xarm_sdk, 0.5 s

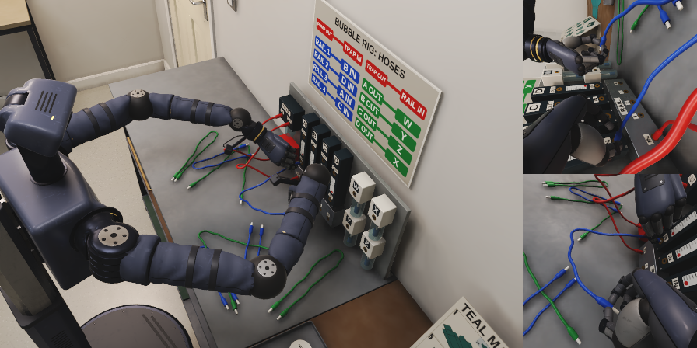R 568 -281 106, -28 -12 -95, 57 78 -26, 0, tips 20 36 106, 19 56 108, 7 45 63, -10 43 56, -22 42 51. L 707 -135 136, 70 -20 -68, 28 96 0, 11, tips 17 -29 125, 15 -65 125, 7 -44 68, -10 -41 61, -22 -40 55. Base. Camera -78 -871 1157, 47 53 -71, 75 -66 0
right.set_servo_cartesian([568.2, -280.7, 105.7, -164.5, -8.8, 141.4])
right.set_gripper_position(0)
right.move_thumb(19.6, 36.3, 106.3)
right.move_index(18.5, 55.9, 108.1)
right.move_middle(6.6, 44.6, 63.1)
right.move_ring(-10.4, 43.0, 55.9)
right.move_little(-22.0, 42.2, 51.1)
left.set_servo_cartesian([706.7, -134.8, 135.7, 179.9, 47.0, 163.7])
left.set_gripper_position(96)
left.move_thumb(16.5, -28.8, 124.5)
left.move_index(15.0, -65.3, 125.2)
left.move_middle(6.7, -44.0, 67.8)
left.move_ring(-10.3, -41.1, 60.6)
left.move_little(-21.8, -40.0, 54.7)
base.move(0.0, 0.0, 0.0)

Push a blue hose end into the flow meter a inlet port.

right.set_servo_cartesian([568.1, -280.9, 105.6, -164.5, -8.9, 141.5])
right.move_thumb(19.6, 50.3, 98.3)
right.move_index(21.5, 40.9, 97.1)
right.move_middle(6.6, 44.7, 63.1)
right.move_ring(-10.7, 43.4, 56.2)
right.move_little(-21.6, 41.7, 50.8)
left.set_servo_cartesian([703.4, -134.4, 140.4, 179.9, 47.0, 163.7])
left.set_gripper_position(91)
left.move_thumb(15.3, -28.4, 124.5)
left.move_index(15.3, -64.3, 125.1)
left.move_middle(5.7, -43.7, 74.1)
left.move_ring(-10.3, -40.7, 65.4)
left.move_little(-21.1, -39.1, 59.2)
